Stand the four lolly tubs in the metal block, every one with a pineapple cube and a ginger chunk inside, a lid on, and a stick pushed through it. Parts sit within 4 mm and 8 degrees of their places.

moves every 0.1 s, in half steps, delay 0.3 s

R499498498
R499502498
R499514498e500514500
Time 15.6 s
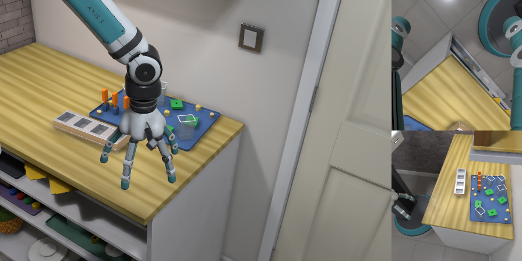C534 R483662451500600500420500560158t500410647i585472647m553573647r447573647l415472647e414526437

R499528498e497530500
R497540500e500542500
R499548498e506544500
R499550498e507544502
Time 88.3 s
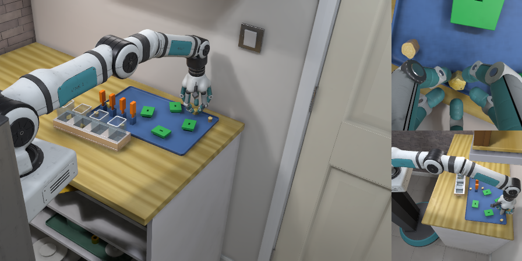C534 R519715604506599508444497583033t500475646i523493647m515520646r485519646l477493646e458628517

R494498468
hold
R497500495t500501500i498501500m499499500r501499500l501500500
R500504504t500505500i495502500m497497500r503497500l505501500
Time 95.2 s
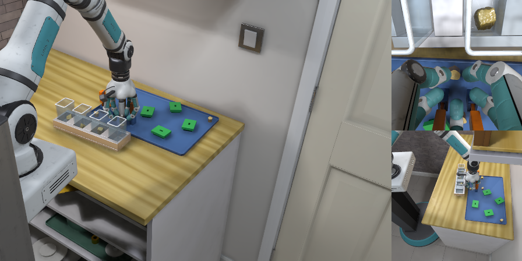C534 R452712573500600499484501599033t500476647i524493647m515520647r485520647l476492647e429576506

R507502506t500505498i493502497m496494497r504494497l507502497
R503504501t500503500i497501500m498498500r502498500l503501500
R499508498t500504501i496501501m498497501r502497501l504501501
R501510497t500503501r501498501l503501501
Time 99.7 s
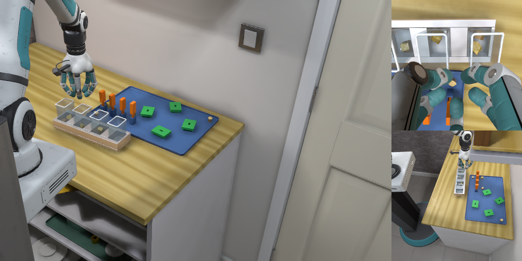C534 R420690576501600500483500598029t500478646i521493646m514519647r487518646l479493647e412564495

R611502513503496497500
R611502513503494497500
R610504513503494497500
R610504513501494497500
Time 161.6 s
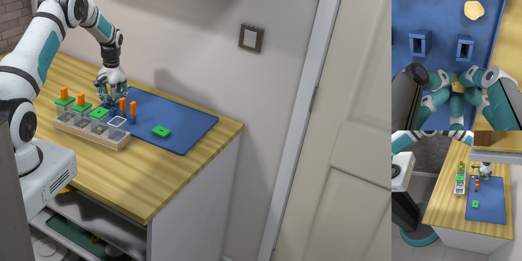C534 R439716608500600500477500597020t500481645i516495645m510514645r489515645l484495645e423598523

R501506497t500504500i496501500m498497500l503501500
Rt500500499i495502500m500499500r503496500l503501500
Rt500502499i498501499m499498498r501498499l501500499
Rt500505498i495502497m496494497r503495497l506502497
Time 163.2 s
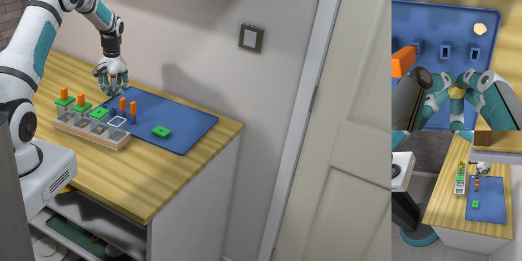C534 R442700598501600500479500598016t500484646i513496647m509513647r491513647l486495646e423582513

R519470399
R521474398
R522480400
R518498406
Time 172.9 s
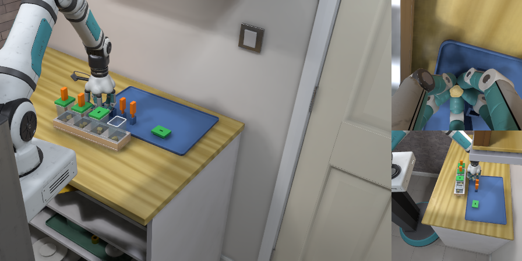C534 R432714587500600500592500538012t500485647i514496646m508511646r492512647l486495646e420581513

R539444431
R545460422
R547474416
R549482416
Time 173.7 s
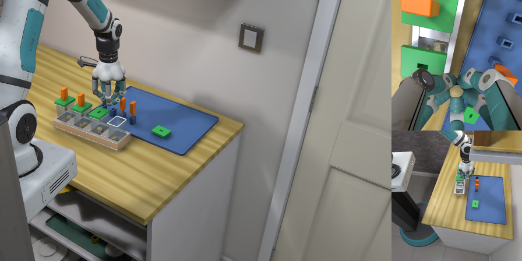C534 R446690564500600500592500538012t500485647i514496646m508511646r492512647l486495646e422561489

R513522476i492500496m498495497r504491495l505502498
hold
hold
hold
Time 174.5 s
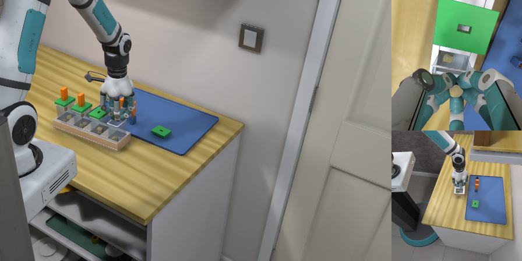C534 R454695550500600500592500538012t500485647i514495646m508511646r492511646l486495646e425559484

Rt500499500i501500500m501501500r499501500l499500500
R502492499t500499500i501499500l499500500
R515484504t500497500i503499500m502502500r498502500l497499500
R531478510t500499500i501499500m501501500r499501500l499500500
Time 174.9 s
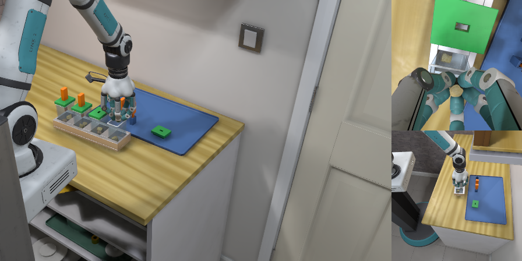C534 R454696550500600500592500538015t500484647i515495646m509512646r491513647l485495646e426560485

R552484518498502501500t500496500i504499500m503504500r497504500l496499500
R570494527t500494499i507498500m504506500r496506500l493498500
R579506532500502500500t500491499i510497500m506509500r494508500l490497500
R578512530502504499500t500489499i512496500m507510500r493509500l488496500
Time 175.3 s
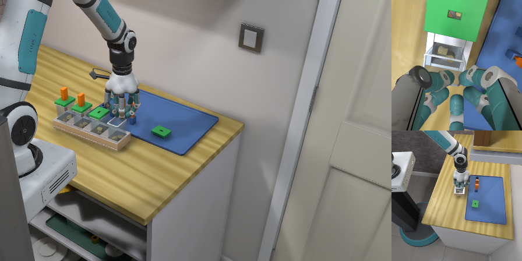C534 R458693552500600500592500538019t500482647i517494646m510513646r490514647l483494646e427560485

R572520526t500489500i512496501m508511501r493510500l488496501
R564530524499502498500t500489500i512496500m508511500r493510500l488496500
R554542521t500489500i512496500m507510500r493510500l488496500
R546548518i508498500m505507500l492498500
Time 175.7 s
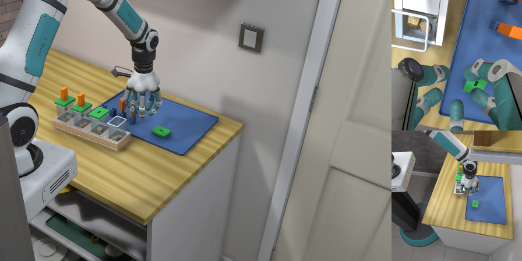C534 R475694559499600500593501536040t500471646i527491646m516522646r484522647l473491646e434566490

R534548513502500499500i504499500l496499500
R524540509
R512522503r499501500
R504506498
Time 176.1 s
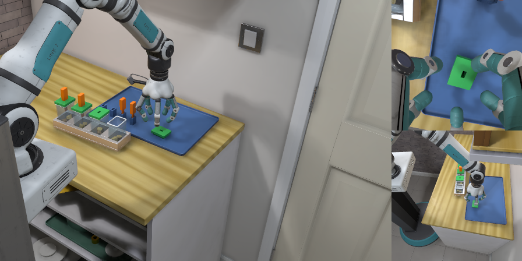C534 R486704564500600499593501536065t500459646i540487646m524533646r476533647l461487647e442575498

hold
R499498498
hold
hold
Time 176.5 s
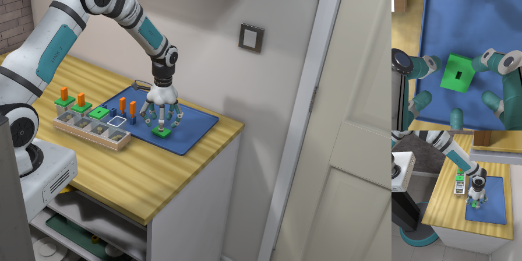C534 R488708565500600499593500536068t500458646i540487646m525534646r475534647l460487646e445579500

hold
R497498499
hold
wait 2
R501516497
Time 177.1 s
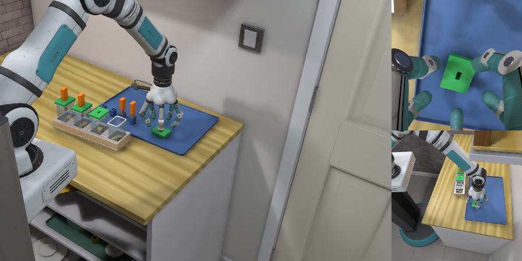C534 R488708565500600500593500536068t500458646i540487646m525534646r475534647l460487646e445579501

R503534497t500501500i499500500m499499500r501499500l501500500
R503544497t500504500i496501500m497497500r503496500l505501500
R501538497
R499522498t500504500i496501500m498497500r503496500l504502500
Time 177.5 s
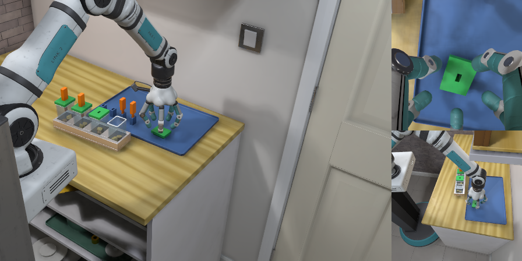C534 R488711565500600500593500536068t500458646i540487646m525534646r475534647l460487646e445579501

Rt500504500i496501500m498496500r503496500l504502500
Rt500504500i496501500m498496500r501499500l504502500
Rt500504500i501500500m498497500r500500499l504501500
Rt500504500i501500500m497497500r500501500l505501500
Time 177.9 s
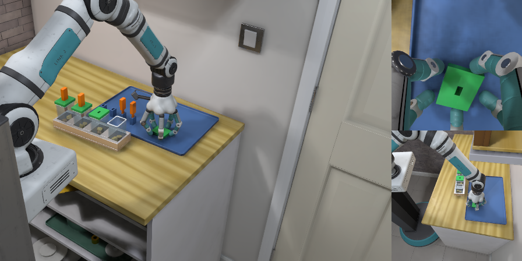C534 R488717565500600499593500536059t500463646i536488646m522531646r478530647l465488646e447584504

Rt500504500m497497500l505501500
Rt500504500m498497500l505502500
Rt500502500m501500500l500501500
Rt500503499i494502498m497495498r504494498l505502498
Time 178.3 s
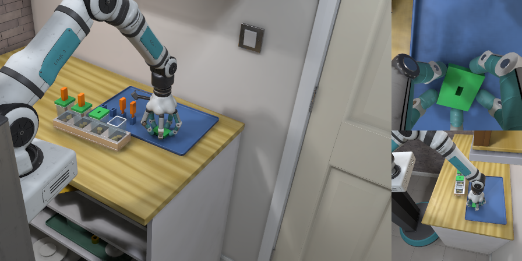C534 R488717565500600500593500536053t500468646i537488647m519527646r478531647l470490647e447584504

Rt500507497i488504496m492490495r507489496l511504495
R499496498t500510496i484506494m489486493r510486494l515505493
R497488497500504500500t500509496r509488495
R490480493500512500500l511507495
R482472490500524500500r510489495l508508496
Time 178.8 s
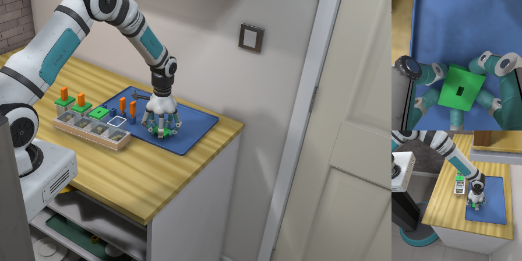C534 R488717565500600500593500536050t500470646i535488646m519526646r479529646l472490646e447584504

R474468488500532500500m491486494l507509496
R474466486500536500500i485504495m492486494r511489494l507510496
R473466484500538500500
R473466484500538500500
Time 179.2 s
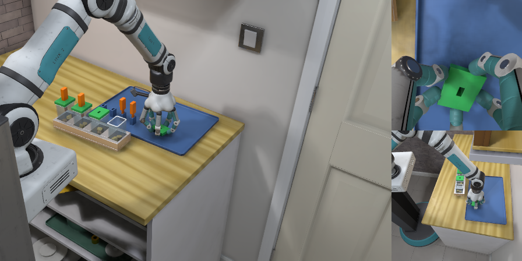C534 R486714564500600500596500527048t500472645i535489646m518526646r479529646l476489645e446581502

R471466485500536500500
R472468487500536500500
R474466486500536500500i485506494m490487493l506510496
R474466486501536502500
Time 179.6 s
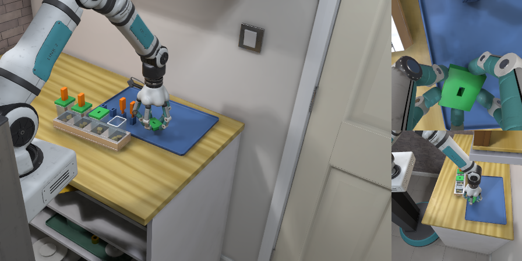C534 R480707561500600500600500500048t500472645i535488646m520526646r480529646l476490645e441574498

R473466484499536503500
R472466487498538501500
R472466487500538500500
R473468484500536500500
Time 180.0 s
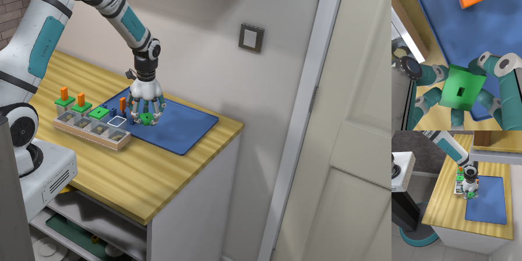C534 R474700559500600500596500473048t500472645i535488646m519526646r480530646l476490645e437568493

R475468485500536500500
R476472487500536500500t500506498i486506495m490486493l505510497
R480476490500536500500
R482482489499536503500
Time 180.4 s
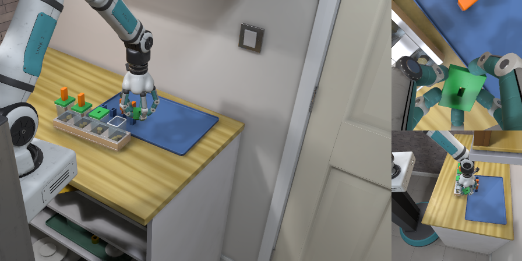C534 R468693556500600500585500448048t500472645i534489646m519526646r480530646l476491645e432563488

R482484490499538503500
R484488490500538500500
R484488490500534500500
R474490486500524500500r510487494l504511497
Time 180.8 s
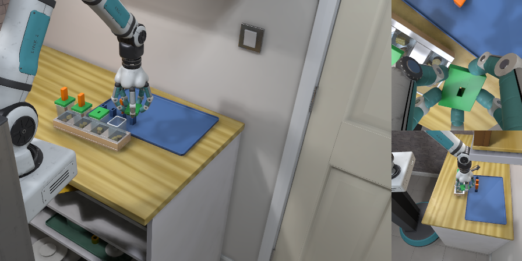C534 R464688554500600499568500427048t500472646i535489646m519526646r480530646l475491645e428560484

R462498480500512500500
R459516477500504500500
R462532480
R477526489
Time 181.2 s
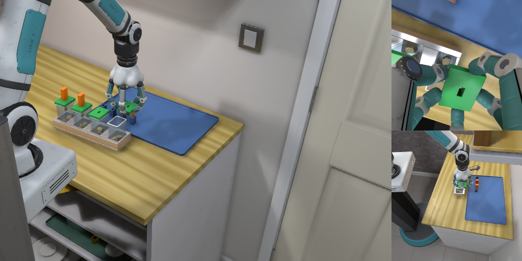C534 R459686552499600499549500413048t500472646i535489646m519526646r480530646l475491645e426558481

Ri486507494r510488494
hold
hold
hold
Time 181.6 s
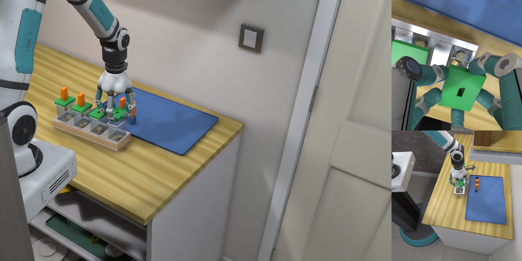C534 R452691548499600499547500412048t500472646i535489646m519526646r480530646l475491645e424558481

hold
R503498497
hold
Rt501505498i486507495m490485492r511487494l504510497
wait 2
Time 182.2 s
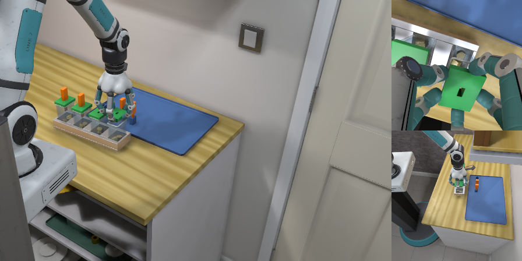C534 R452691548499600499547500412048t500472646i534489646m519526646r480530646l475491645e424558481

R500502500499502498500
R498506501
R496510502499502498500
R498510501499502498500
R499508498
R501506497
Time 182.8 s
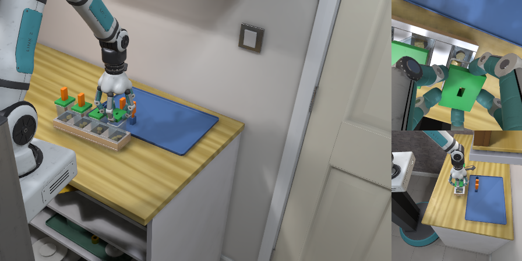C534 R452692549500600499546499411048t500472646i535489646m519526646r480530646l475491645e424558482

R501506497t501505498i486508494m489485492l503509498
R501508497
R501512497
R501516497t501505498r511489494
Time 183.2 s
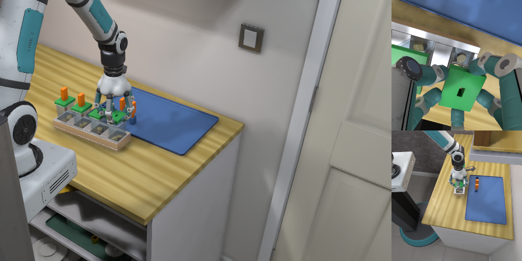C534 R451694549501600498545498411048t500472646i535489646m519526646r480530646l475491645e424559484

R501516497
R499516498
hold
Rt501504498i487507496
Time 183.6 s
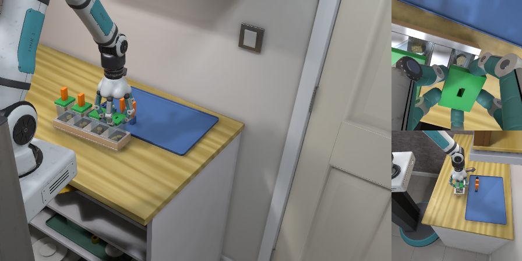C534 R451696549501600498545498411048t500472646i534489646m519526646r479530646l475491646e425560485

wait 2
R501504497t500502499i493504498m494492497r506494498l502504499
R501500497t500500501i499500500m500500501r500500501l501500500
R499498498i500500499m500501500r500501500l499500500
Rt500499500i501500500r500501500
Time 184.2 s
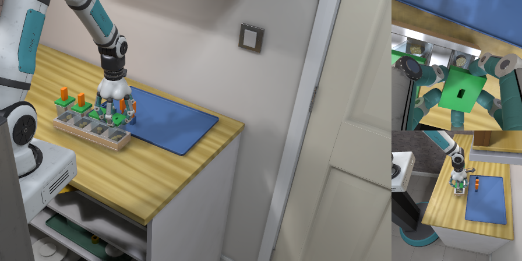C534 R451697549501600498545498411049t500472645i534490646m519527646r479530646l474492646e425560486

R501496497m500500499r500500499
R502494495t500498500i501500500r500501500l498500500
R504486494t500494500i504499500m503503500r497504500l494499500
R505480496t500489500i509497500m506507500r494507500l488496500
R503478497t500490500m505506500r495505500
